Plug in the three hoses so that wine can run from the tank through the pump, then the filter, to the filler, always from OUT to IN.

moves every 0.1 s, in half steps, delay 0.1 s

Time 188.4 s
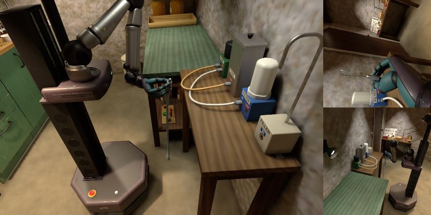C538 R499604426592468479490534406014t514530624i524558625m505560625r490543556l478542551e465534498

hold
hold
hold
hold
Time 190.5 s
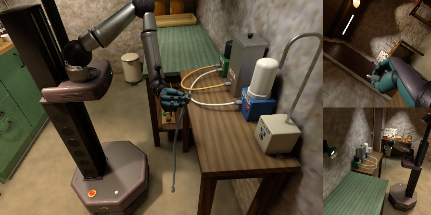C538 R516597385580482443441485421014t515529624i524558625m505560625r490543556l478542551e478539478

R577494447490520522500
R582502454492516523500e524532470
R585510459491514525500
R586518465495508529500
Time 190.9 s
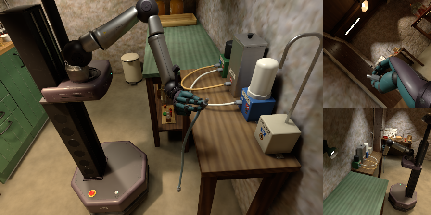C538 R529597377576488436436473428014t515529624i524558625m505560625r490543556l478542551e482543473

R585528471497502536500
R581536479503496541500
R578544486506490546500
R571548493509486549500
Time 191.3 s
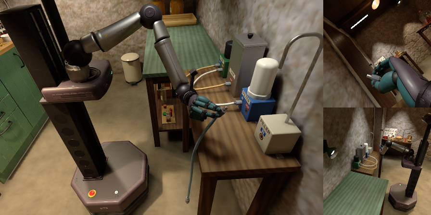C538 R543603373577504436443460428014t515529624i524558625m505560625r490543556l478542551e485547468

R565552498511484549500
R561554501513482549500
R559554501516482548500
R553552502520482544500
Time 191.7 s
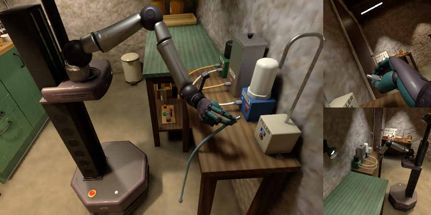C538 R554613373578529445461453421014t515529624i524558625m505560625r490543556l478542551e485547465

R547548501525484541500
R541542499530484538500
R537540499534484537500
R533536496536484535500e491468460
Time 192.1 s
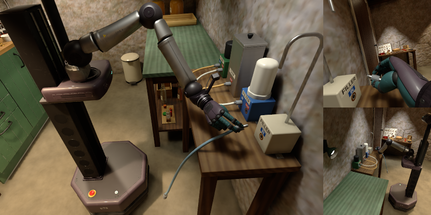C538 R561621374573553457478458412014t515529624i524558625m505560625r490543556l478542551e485543460

R531534498538486534500e490468453
R531532498539486532500
R529534497539486532500
R529532497541486530500
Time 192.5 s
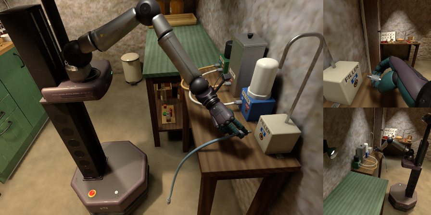C538 R565628374564572475491475404014t514529624i524557625m505560625r490543556l478542551e483538452

R529534497539486530500
R527528497538486527500
R523522498532488522500
R514514499521492516500
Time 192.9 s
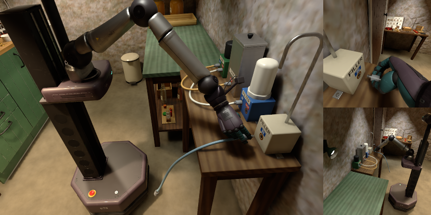C538 R570634374553584495500495400014t514529624i524557625m505560625r490543556l478542551e480535433

hold
hold
R500500502502498502500
hold
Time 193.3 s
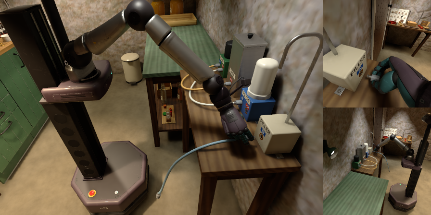C538 R571635374550587501502500400014t514529624i524557625m505560625r490543556l478542551e478535427

hold
hold
R498498500
hold
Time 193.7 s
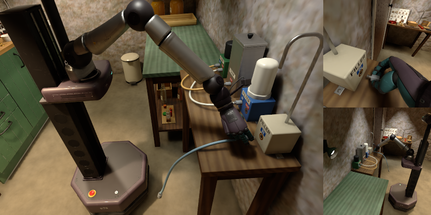C538 R571635374550587501502500400014t514529624i524557625m505560625r490543556l478542551e478535426

hold
hold
hold
hold
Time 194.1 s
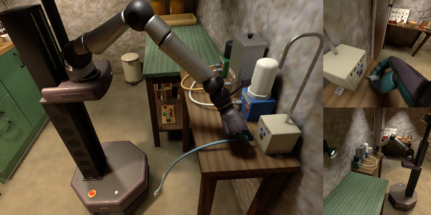C538 R570635374550587501502500400014t514529624i524557625m505560625r490543556l478542551e478535426

hold
hold
hold
hold
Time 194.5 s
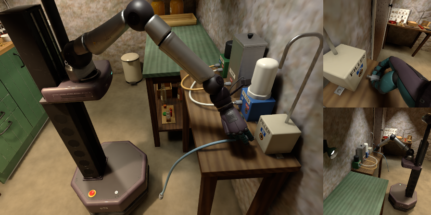C538 R570635374550587501502500400014t514529624i524557625m505560625r490543556l478542551e478535426

hold
hold
hold
hold
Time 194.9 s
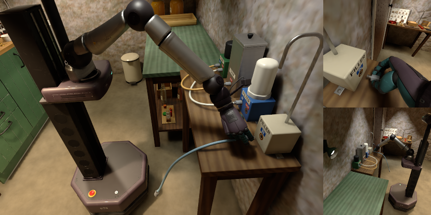C538 R570635374550587501502500400014t514529624i524557625m505560625r490543556l478542551e478535426

R514496503500504500500
R528492503500508500500t504532486i496483492
R532492504
R528494501
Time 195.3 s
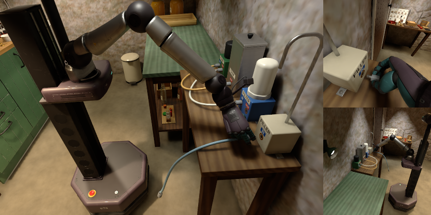C538 R574635374550587500499500400014t514529624i524557625m505560625r490543556l478542551e479538425

R522496502
R518498501
R512498500
hold
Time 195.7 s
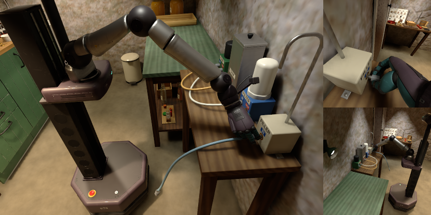C538 R577634374550587499499500400014t514529624i524557625m505560625r490543556l478542551e480540424

hold
hold
R500498502
hold
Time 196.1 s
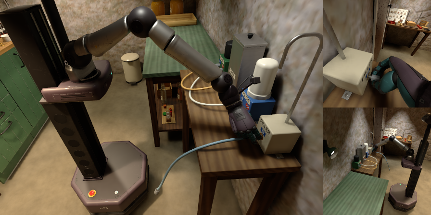C538 R577634374550587499499500400014t514529624i524557625m505560625r490543556l478542551e480540424

hold
hold
hold
R506498503500502500500t507540480i496479491m500481490
R511498504500504500500t507542478i496478490m500480489
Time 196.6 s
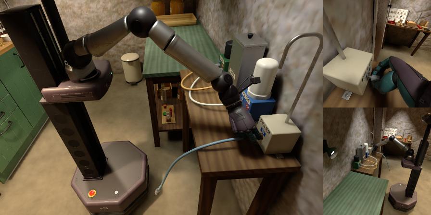C538 R577634374550587499498500400014t514530624i523557625m505560625r490543556l478542551e480541424

R515498505500506500500
R517500505500506500500m500479488
R515500505
R513500505i498479490
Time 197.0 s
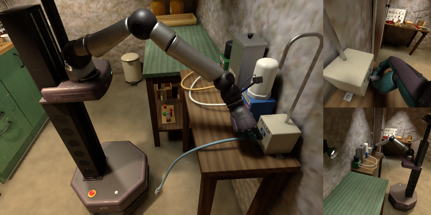C538 R579634374549587497495500400014t512530624i522558625m506560625r490543556l478542551e481543424

R507500503m499480489
hold
Ri496479489m499479488
Rt511542478m502477486
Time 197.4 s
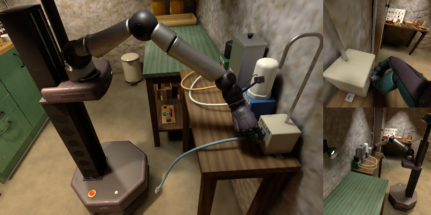C538 R580634374549587497495500400013t511530623i524557624m503561625r490543556l478542551e481543424

Rt508533486i497484493m502480489
R504498503t502512497i498495499m497492497
R502498502t499499500i499502500m496501500
R498498500t500498499i500504500m499503500
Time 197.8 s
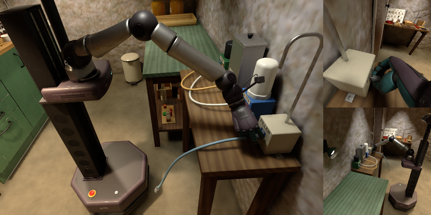C538 R580634374549587497495500400016t510528624i524557625m503561625r490543556l478542551e481543424

R498500500500500498500t501496499i500506500m498505500
R492502500500496492500t503496500i500510501m501507500r500498504l500500503
R486504499501492486500t504498501i500511501m503506500r500499503l500499503
R480506500499488482500t503500501i500509501m503502500r500498507l501498506
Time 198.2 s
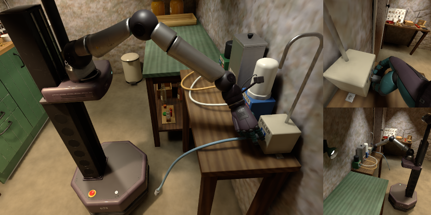C538 R580634375552585498497500400028t513524624i524567625m503568625r490541558l478541553e481542425

R478506500500488480500i500502500m503500500r500499504l500499503
R479508502500488480500i500499500l500500503e513492561
R479510502502488480500t501501500i500498500r500500502l500500502e519506581
R483506503m501500500r500500502
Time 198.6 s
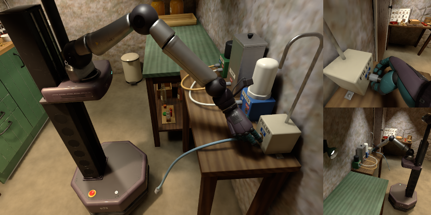C538 R577635375562579502503499400028t514525624i524568625m506568625r490540563l478540557e482540433

R487502502r500500502
R494498501501498496500r500500502l500500501
R496498499r500500502
hold
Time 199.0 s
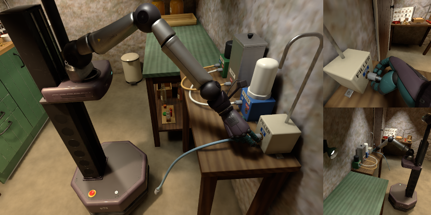C538 R576636375564577504506500400028t515526624i524568625m506568625r490540565l478540559e484541439

Rl501499501
hold
hold
hold
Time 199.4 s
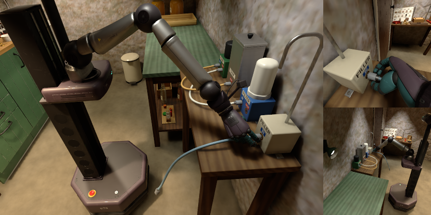C538 R576636375564576504506500400028t515526624i524568625m506568625r490540566l479539560e484541440

hold
hold
hold
hold
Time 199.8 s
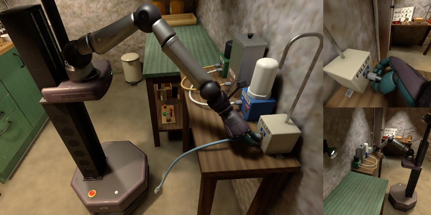C538 R576636375564576504506500400028t515526624i524568625m506568625r490540566l479539560e484541440

hold
hold
hold
Rt500504500i500496500m500495500
